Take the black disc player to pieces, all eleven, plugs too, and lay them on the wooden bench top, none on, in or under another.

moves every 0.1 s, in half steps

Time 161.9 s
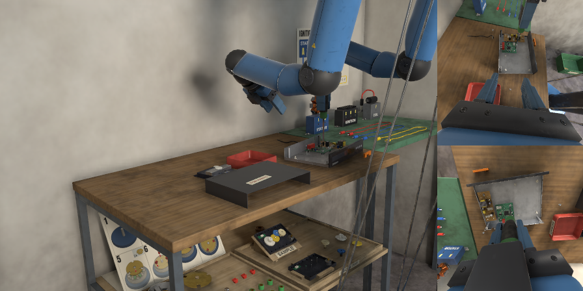C514 R589571627500600500438500422030e641529569 L544564595554571545564500423050e558529504

R500522500
R502512499
R501506498
R499506498
R500506500
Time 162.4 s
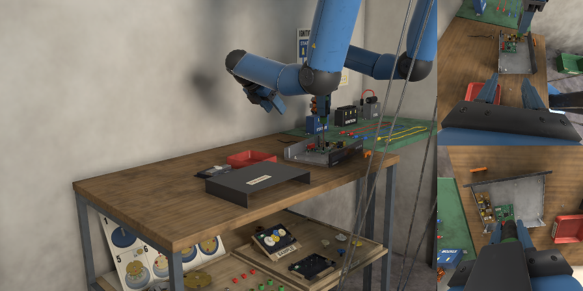C514 R589575627500600500438500422030e642530569 L544564595554571545564500423050e558529504

R500508500
hold
hold
hold
R502506499498454501500
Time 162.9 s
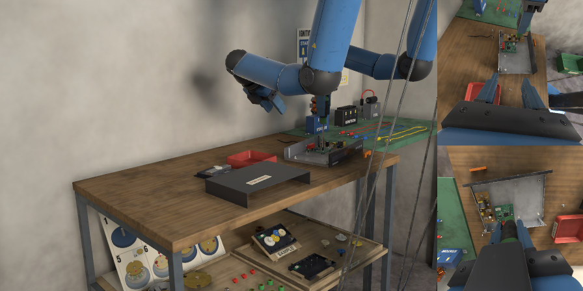C514 R589575627500600500438500422030e642530569 L544564595554571545564500423050e558529504

R502506499500406500500
R501506498499388498500
R499506498499388498500
R502506499499388498500
R502506499498386501500
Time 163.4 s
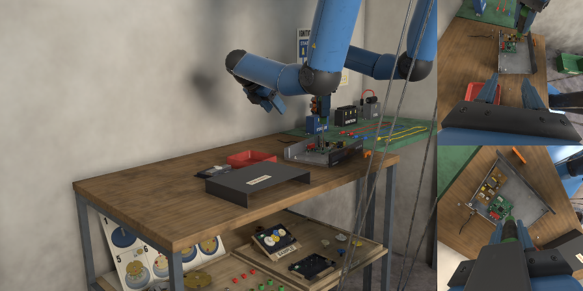C514 R589575627500600501530501405030e642530569 L544564595554571545564500423050e558529504

R502506499498386501500
R502506499500388500500
R502504499500388500500
R502504499499388498500
R502504499499388498500
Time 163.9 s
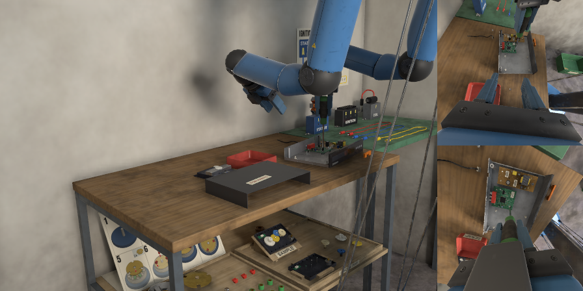C514 R589575627499600500595501470030e642530568 L544564595554571545564500423050e558529504

R502504499500388500500
R502504499500388500500
R502504499500386500500
R502504501500388500500
R502504501500388500500
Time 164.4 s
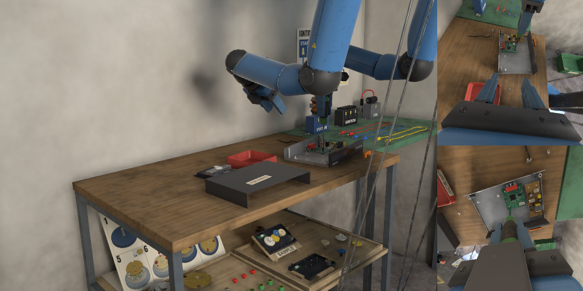C514 R589575627499600500565500576030e642530568 L544564595554571545564500423050e558529504

R500504500499388498500
R500504500499388498500
R500504500500388500500
R502504501500388500500
R500504500500388500500
